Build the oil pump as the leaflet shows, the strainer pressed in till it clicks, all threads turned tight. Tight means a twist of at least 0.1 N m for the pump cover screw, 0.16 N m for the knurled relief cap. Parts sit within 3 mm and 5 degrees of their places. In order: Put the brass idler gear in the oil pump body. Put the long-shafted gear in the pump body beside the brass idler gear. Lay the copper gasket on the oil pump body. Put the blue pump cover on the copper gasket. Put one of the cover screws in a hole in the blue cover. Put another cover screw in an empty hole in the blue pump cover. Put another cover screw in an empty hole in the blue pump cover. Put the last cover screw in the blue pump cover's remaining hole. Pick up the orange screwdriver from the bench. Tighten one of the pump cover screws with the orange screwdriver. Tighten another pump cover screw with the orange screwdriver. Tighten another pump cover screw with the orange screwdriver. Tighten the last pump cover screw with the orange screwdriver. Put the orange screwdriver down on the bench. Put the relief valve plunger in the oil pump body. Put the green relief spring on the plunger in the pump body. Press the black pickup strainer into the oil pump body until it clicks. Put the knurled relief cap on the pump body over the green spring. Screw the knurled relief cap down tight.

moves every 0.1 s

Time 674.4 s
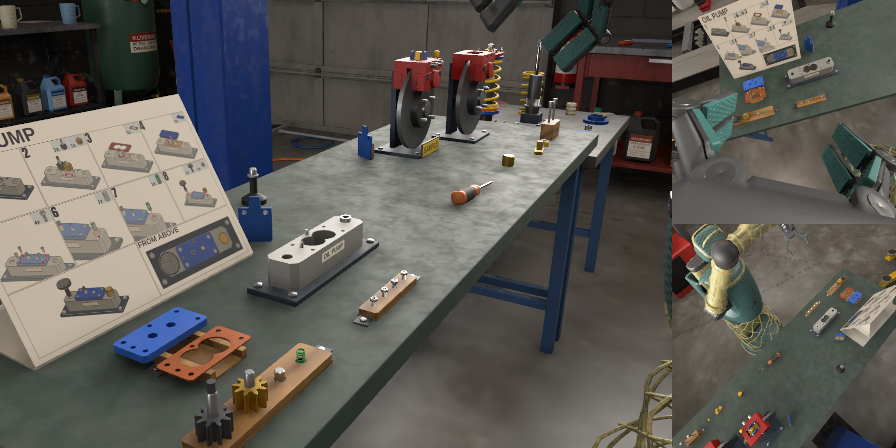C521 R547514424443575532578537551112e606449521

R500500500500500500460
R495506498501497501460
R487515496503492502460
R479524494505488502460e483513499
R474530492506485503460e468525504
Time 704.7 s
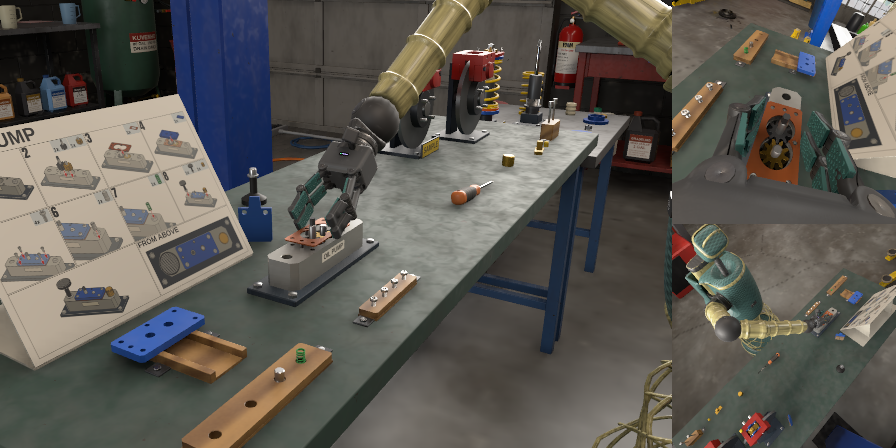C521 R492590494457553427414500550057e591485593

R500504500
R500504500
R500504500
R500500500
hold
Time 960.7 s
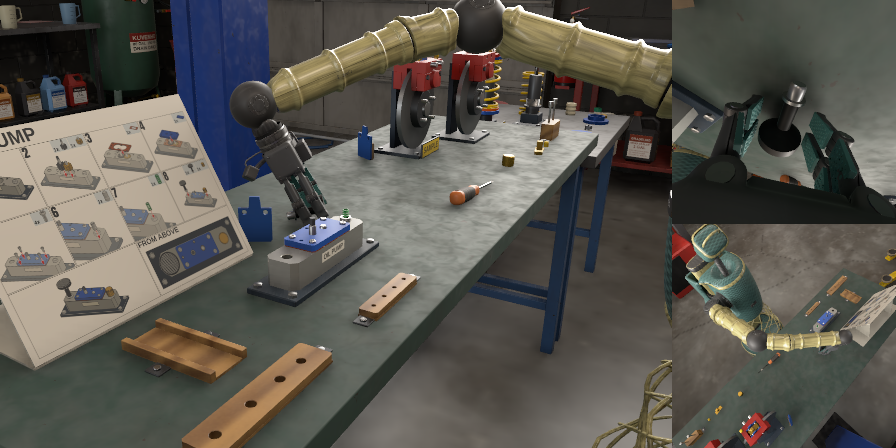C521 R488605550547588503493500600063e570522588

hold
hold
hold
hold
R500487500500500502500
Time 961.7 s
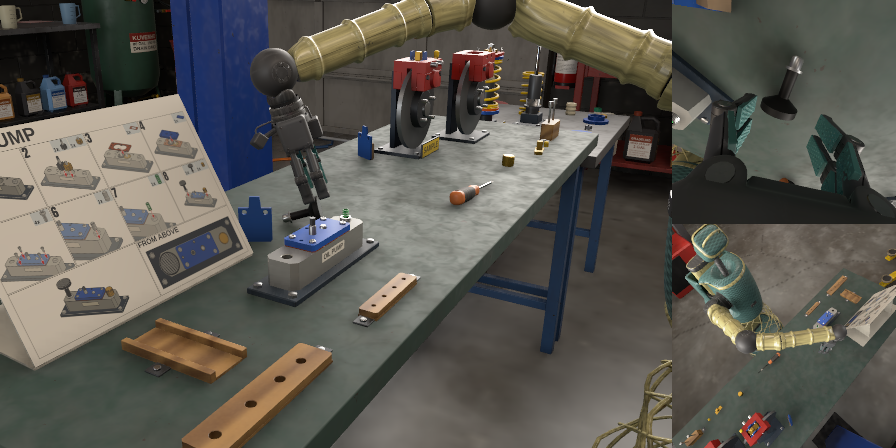C521 R489594550528596502493500600077e579509597

R503496499498500520500
R503498500498501520500
R503498500499501519500
R503498501499500519500
R503497500499500519500
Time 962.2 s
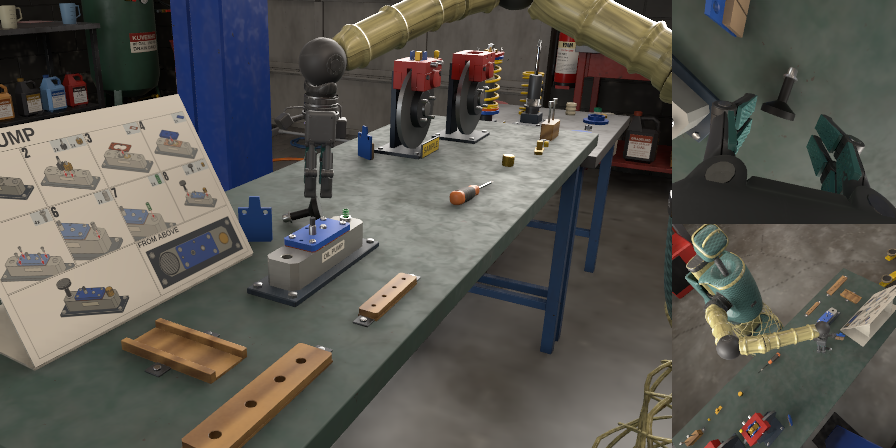C521 R490593550495600500494500600077e594501610

R504498501498500519500
R504497501498500519500
R504498500499500519500
R503497499499500519500
R503498500499500519500
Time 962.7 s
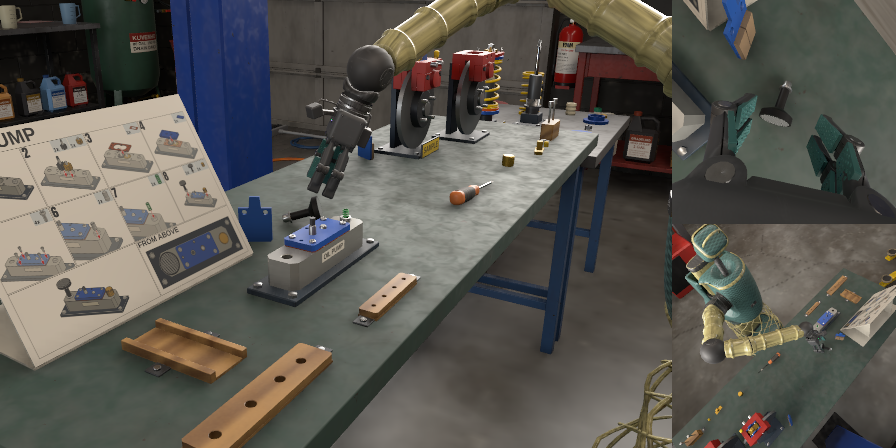C521 R492592550457590497494500600077e606495619

R503497501499500519500e519499515
R504498500499500519500
R504499500499499519500
R504503499499499519500
R504512500499500518500
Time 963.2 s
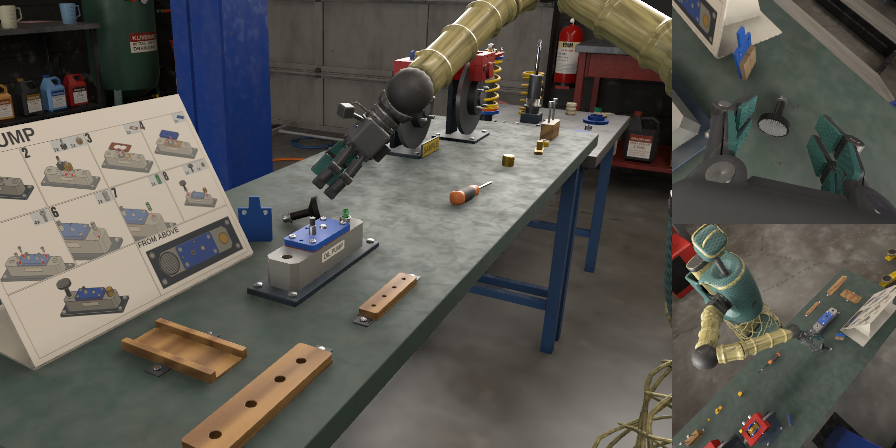C521 R494591550429570495493500600077e615501628

R503520500499500517500
R501523500499500511500
R500521501500500506500
R500513500
hold
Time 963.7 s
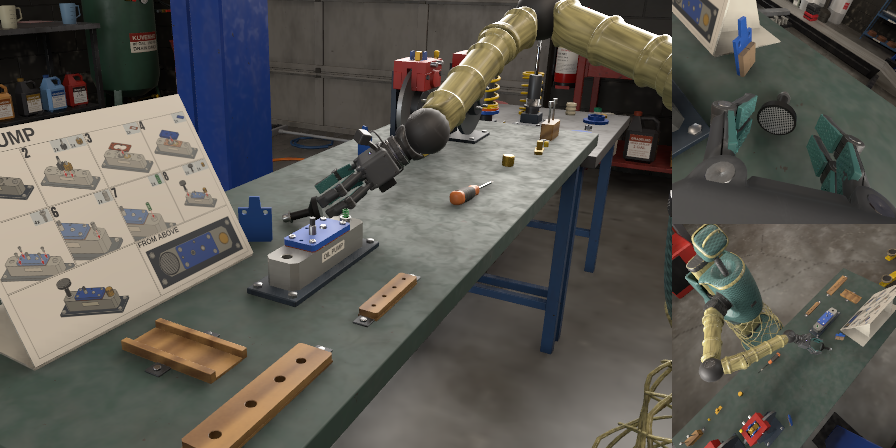C521 R495601551418556494493500600077e615520637

hold
hold
R497502496500503499500
R494504493500506499500
R492507492500506500500
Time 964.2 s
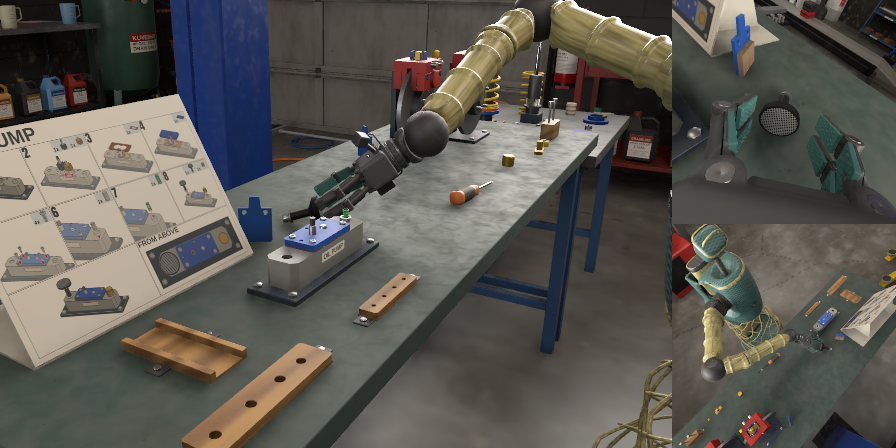C521 R494601550418557496496501600077e612520635

R493508495500504500500
R496506498
hold
hold
R500499499500500500467
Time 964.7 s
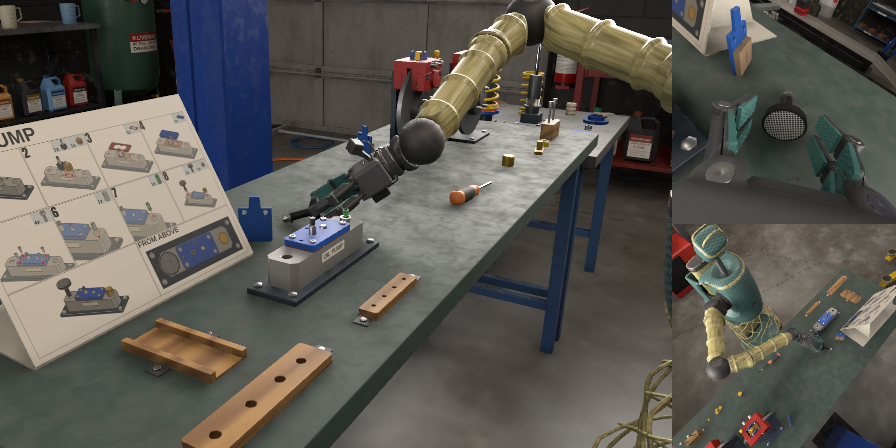C521 R492604548418557501501501600077e608522633

hold
hold
hold
hold
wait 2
R500500500500500501490
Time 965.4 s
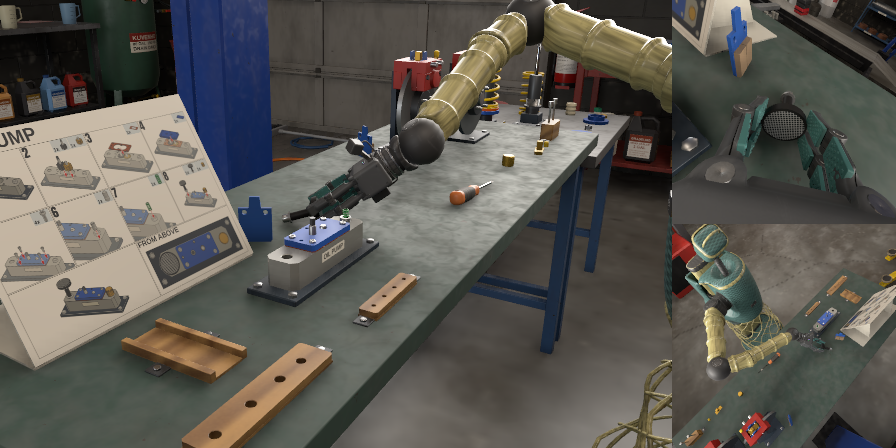C521 R492604548418557500501501600052e608522633

hold
R500500500500500500500
hold
hold
hold
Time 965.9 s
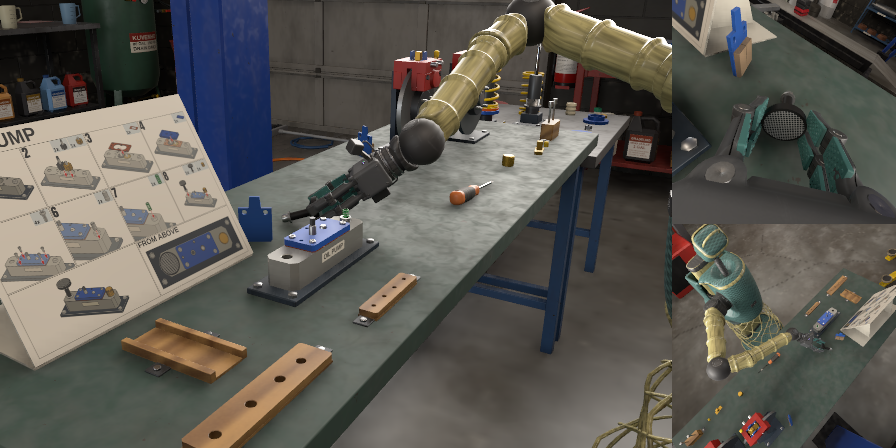C521 R492604548418557500501501600052e608522633

R500490499
R499480497
R498470492
R497465487
R496461483500500499500
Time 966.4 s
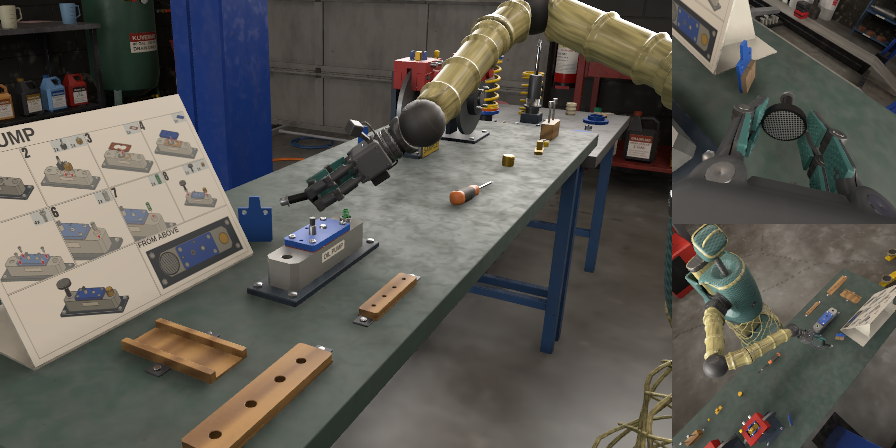C521 R491593545418557500501501600052e609514631

R496460481500500498500
R496461478501499496500
R495462475501499493500
R494465471501498489500
R494468468501498486500e489463465
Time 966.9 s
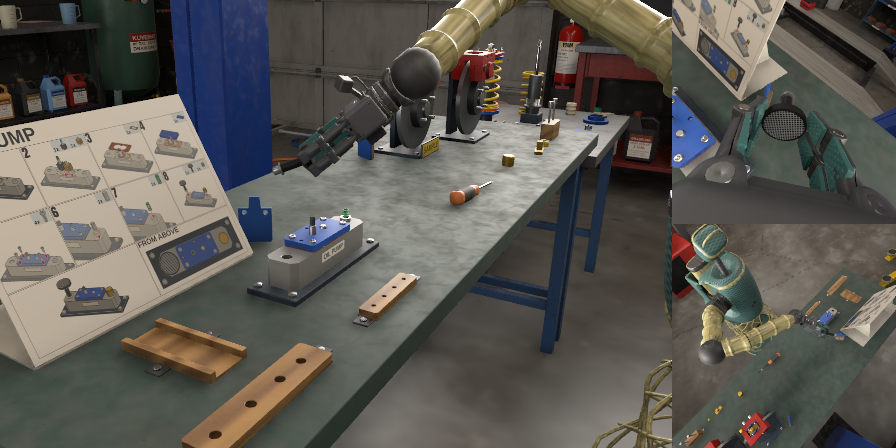C521 R489573532424565500499499600052e606494618

R494473468502497485500e486471465
R494479469502497483500e483479466
R494485469502497482500
R495489471502497482500
R495492472502496483500
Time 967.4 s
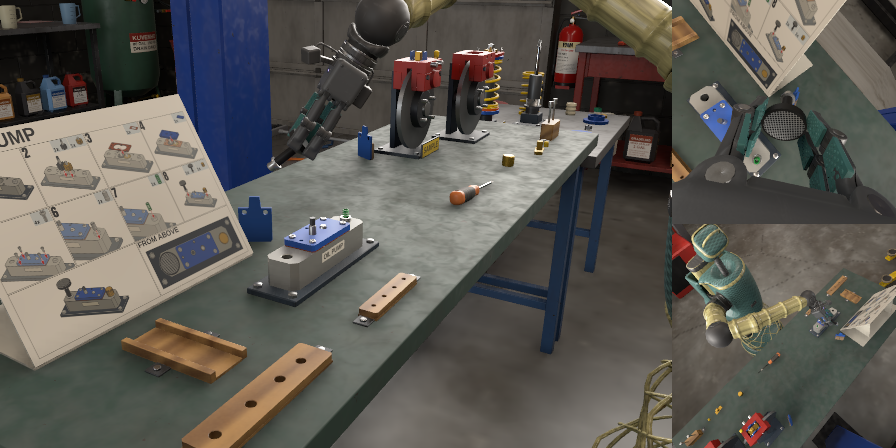C521 R486563516449586500493496600052e597484600

R496495473502496483500
R496497474502497482500
R496498474502497482500
R496499475502497483500
R496501476502497483500
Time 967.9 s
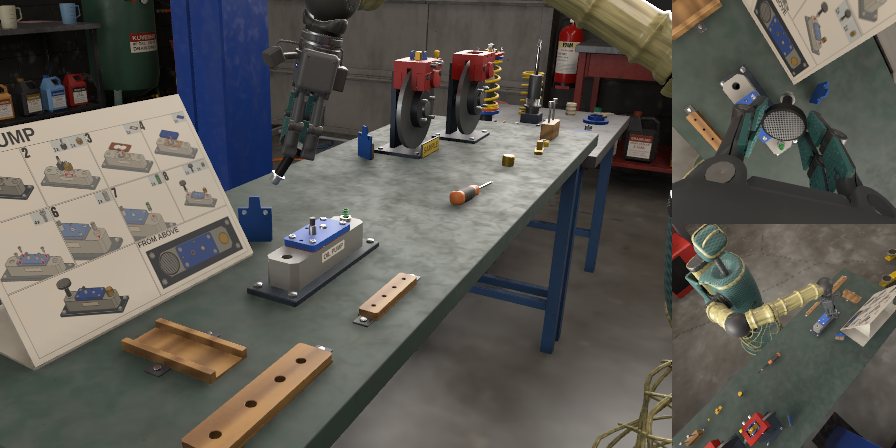C521 R484561502480598501485496599052e583489584

R496502477502497483500
R497503476502497482500
R497504476502496482500
R497506475502496483500
R496510474503497483500
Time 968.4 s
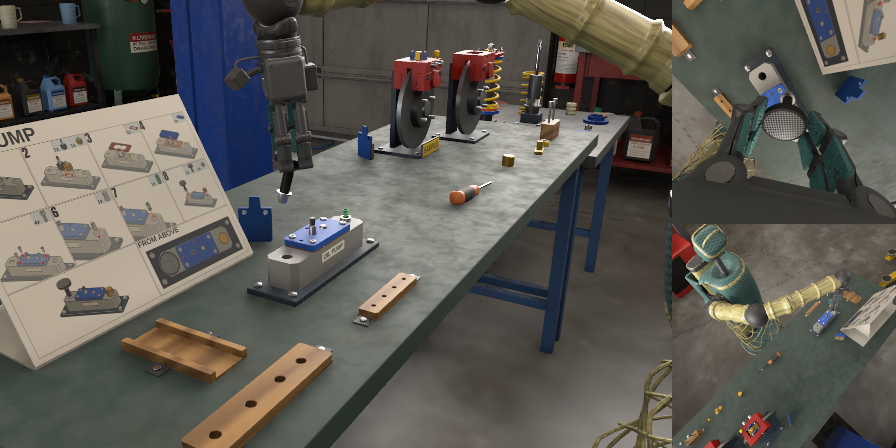C521 R483563489513599504477499597052e569498563

R496514473503497484500
R496518474502498488500
R497521478501498492500
R497520484
R498516489500500499500
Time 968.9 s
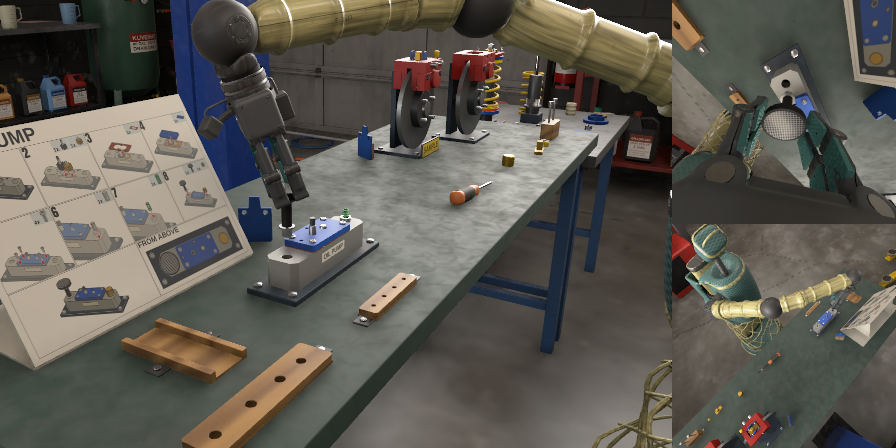C521 R480572477532594508473501596052e559511543

R499509494
hold
hold
hold
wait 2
R501501500
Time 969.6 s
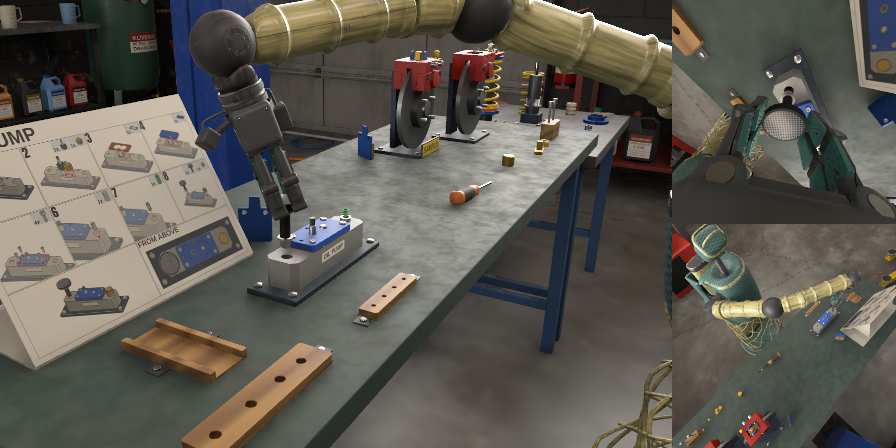C521 R480575475532594508474501596052e559512542

R501504500
R501505500
R500505500
R500505500
R500505500
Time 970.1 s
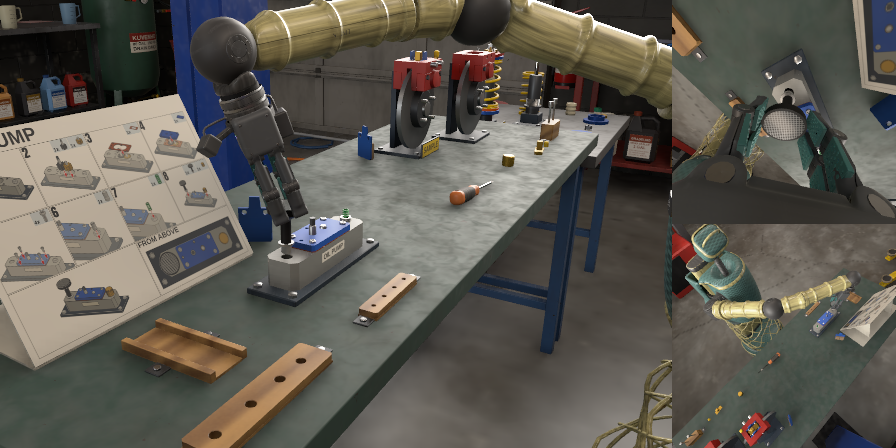C521 R480577475532594508474501596052e558514542

R500505500
R501505500
R501505500
R500504500
R500504500
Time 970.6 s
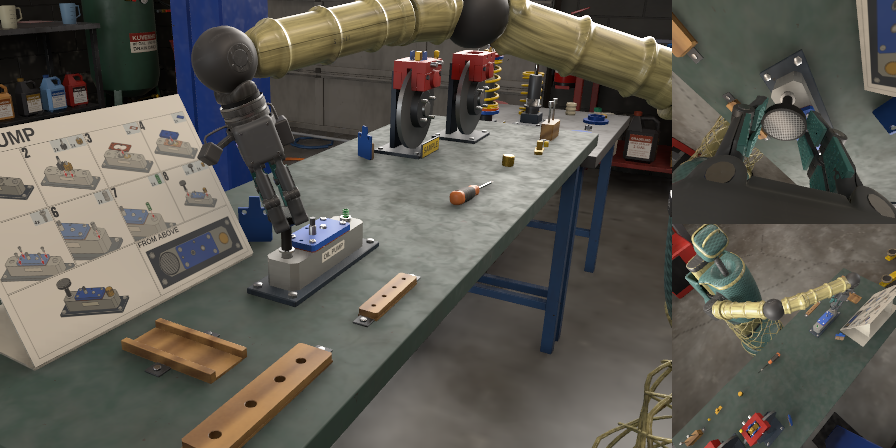C521 R481580476532594508474501597052e558515543

R500505499
R500505500
R500504500
R501502500
R500500500
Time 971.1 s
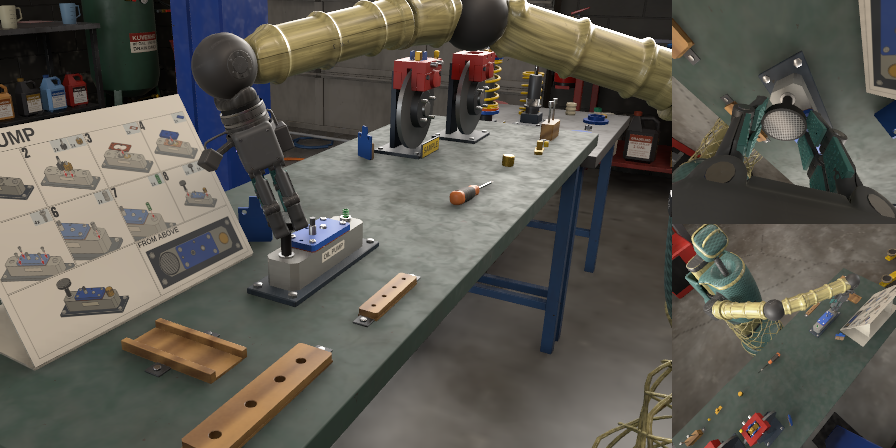C521 R480582475532594508474501597052e558516543

hold
hold
hold
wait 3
R501502500
R501504500
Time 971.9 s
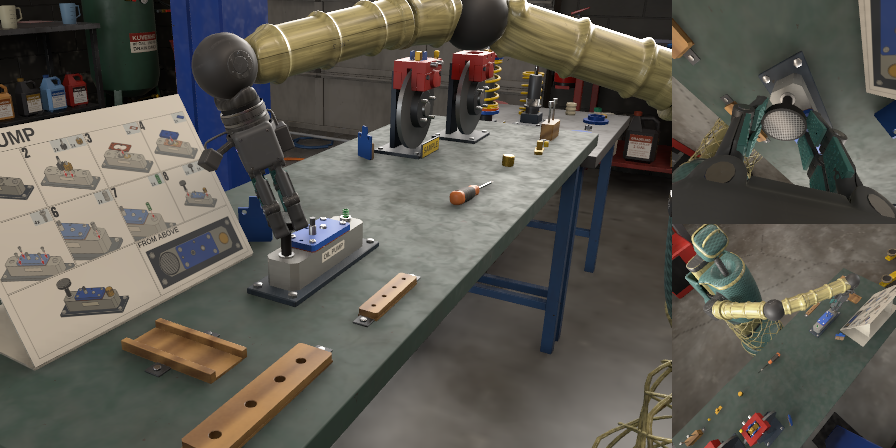C521 R480582475532594508474501597052e558516543

R500506500
R500508499
R500510499
R501512500
R500515500
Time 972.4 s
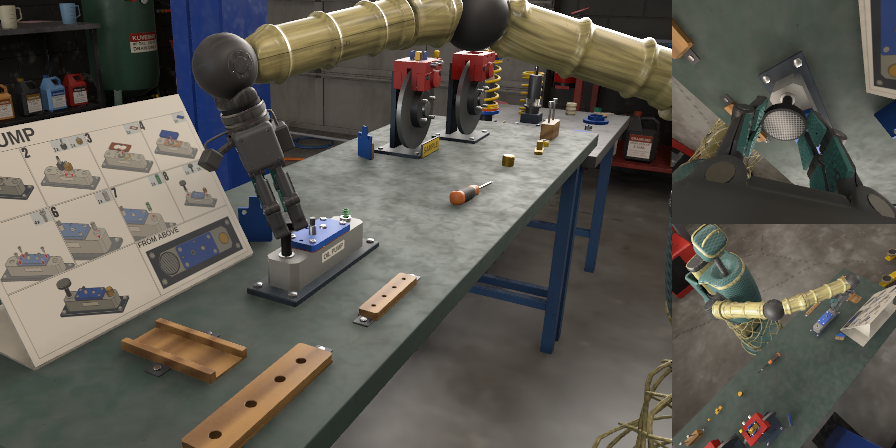C521 R480582475532594508474501597052e558516543

R500517500
R499501500
hold
hold
hold
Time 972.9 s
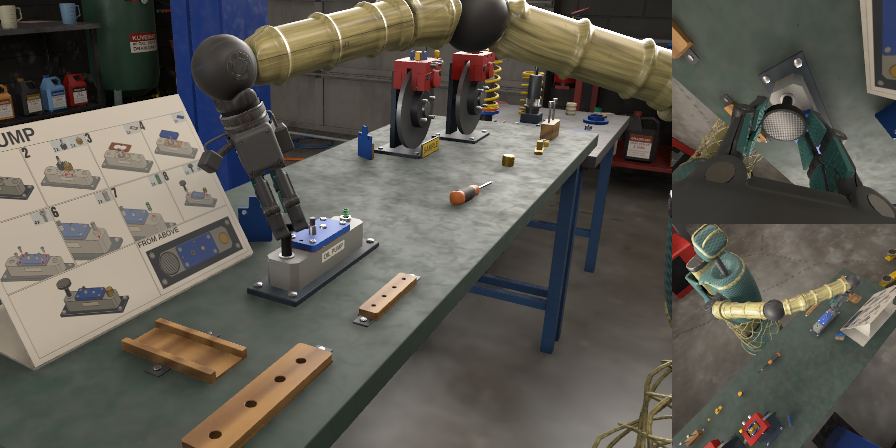C521 R480582475532594508474501596052e558516543

hold
hold
R500498500
R500497500
hold
hold
R500499500
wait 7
R500500500500500500523
hold
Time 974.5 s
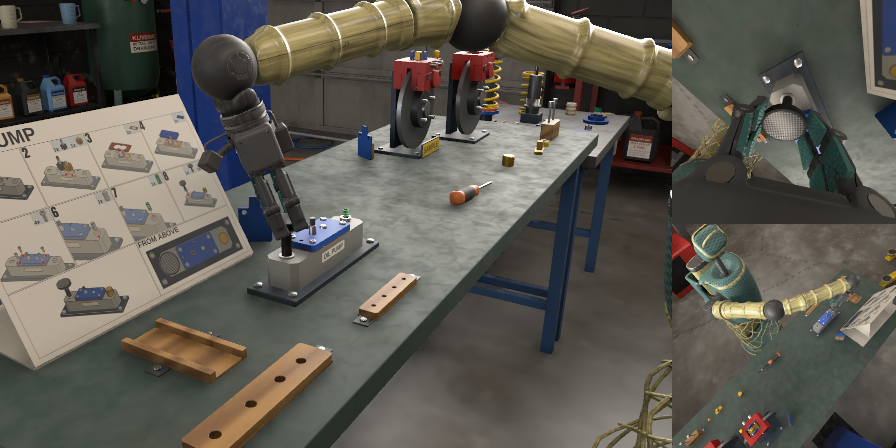C521 R480582475532594508474501596051e558516543

hold
hold
hold
hold
R501488500
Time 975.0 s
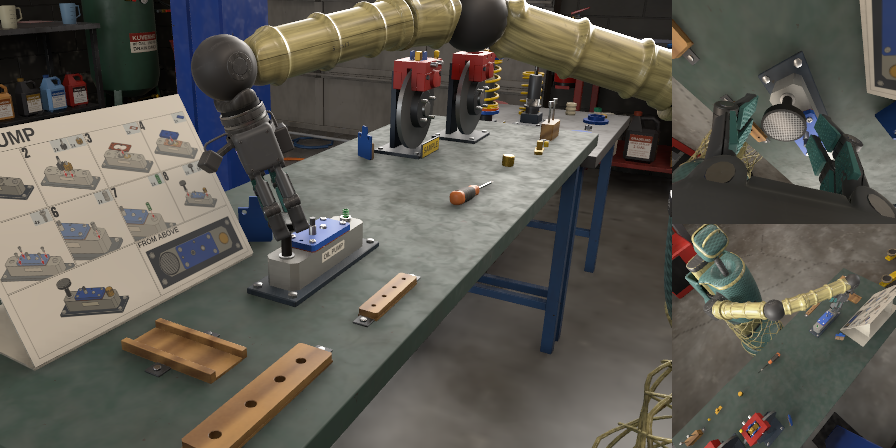C521 R480582475532594508474501596075e558516543

R501476500
R502473502
R504478504501500500474
R508485511501501500500
R513491518500502501500
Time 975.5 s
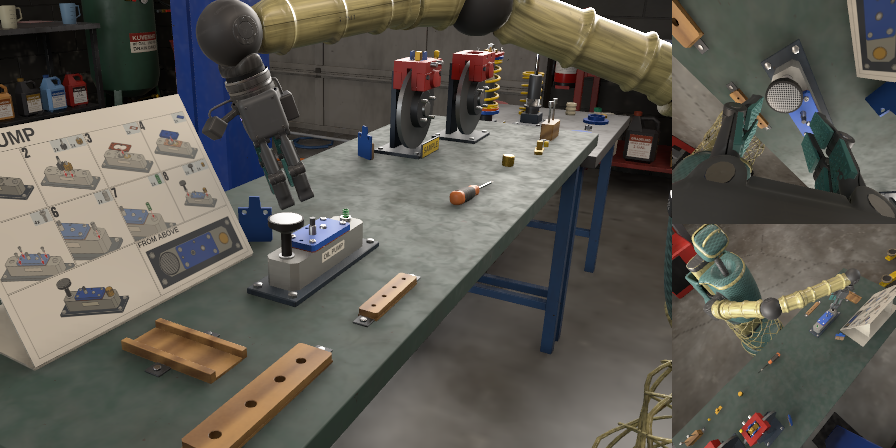C521 R483571479532594508475500597052e560510545

R521499528500503501500
R527504537500505502500
R530506542500506502500
R532506544500506502500
R532506544500505502500
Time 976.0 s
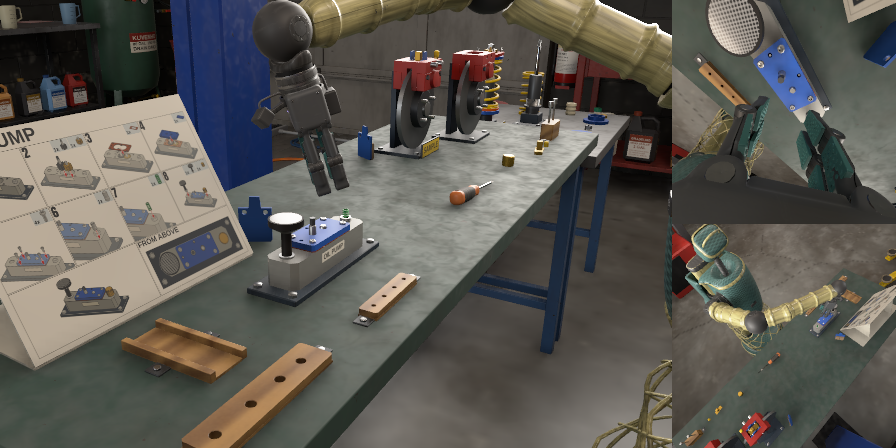C521 R498573499528596506483499599049e570502572

R532506544500505502500
R533506545500506501500
R533506545500506501500
R532506544501506502500
R532507544501506502500
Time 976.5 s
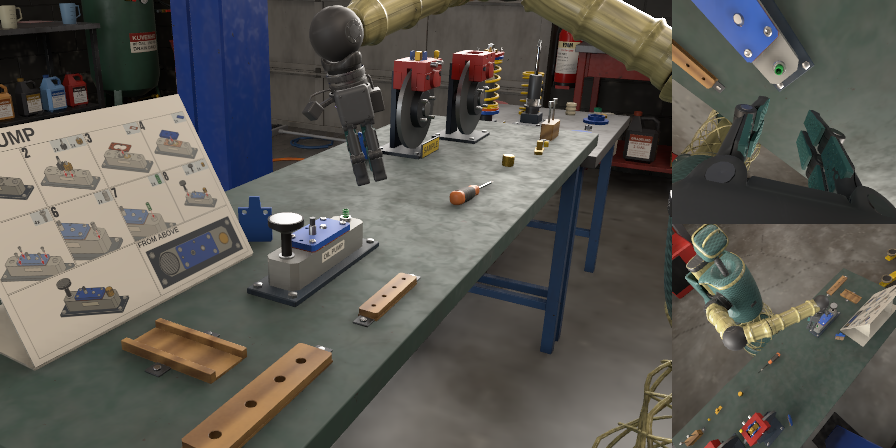C521 R515577523524597504494497600049e586497598

R533506544500506502500
R532506544500505502500
R532506544501505501500
R532506543501506501500
R532506544501506502500e543504537
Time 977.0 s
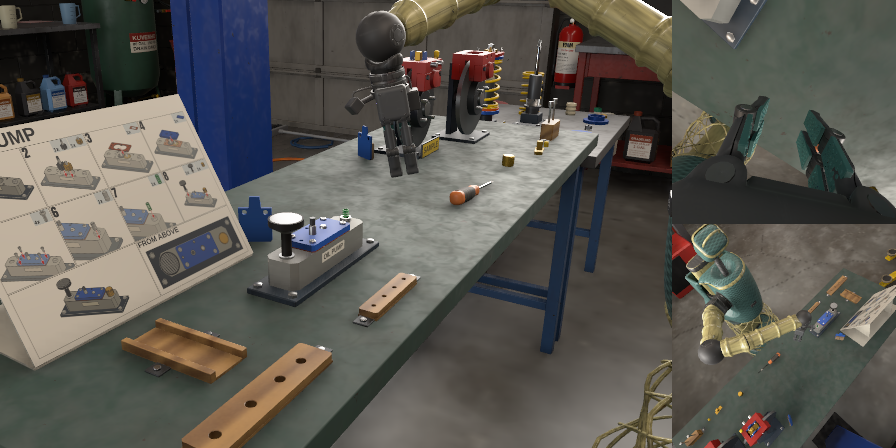C521 R532581547520598502505497600049e607496620

R533506544500506502500e545507537
R533506544500505502500e546508534
R532506543501505502500e547508531
R532506543501506502500e548510529
R532506544501506502500e549512527
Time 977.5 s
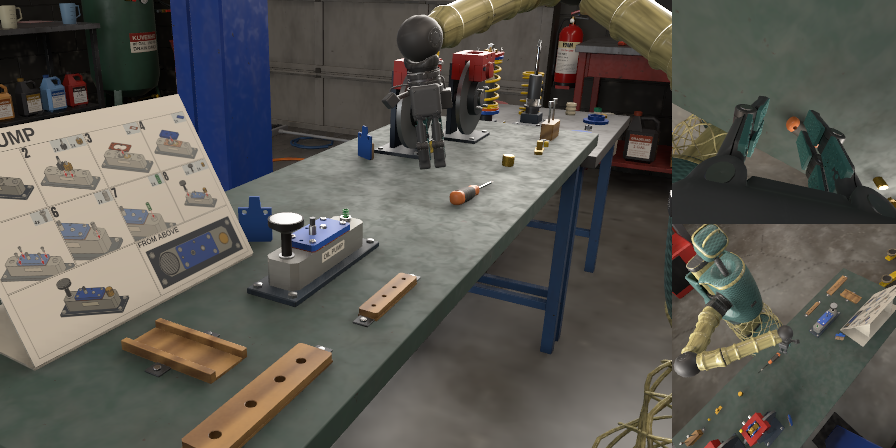C521 R550584571515599500515497599049e633500638

R532506544501505501500
R532506543501505501500
R532506543501506502500
R532506544501506502500
R533506544501505502500e556525518
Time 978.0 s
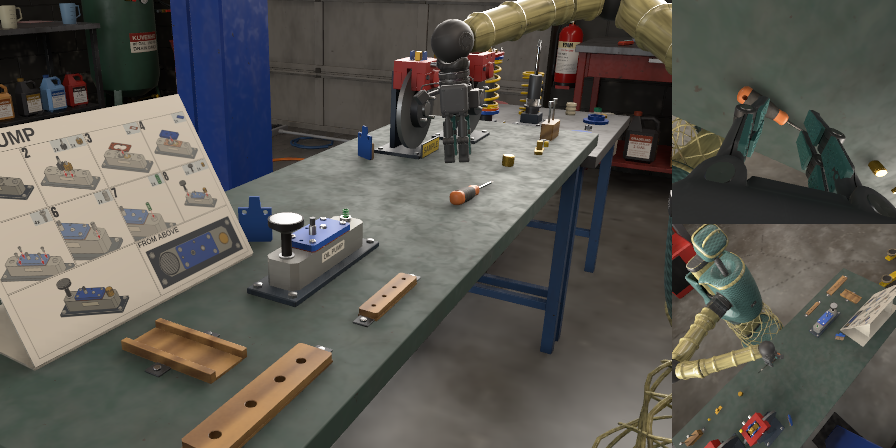C521 R567587595511599500526497597049e662509651

R532506543501505502500e556529516
R532506543501505502500
R532506544501506502500
R532506544501506502500
R532506544501505502500
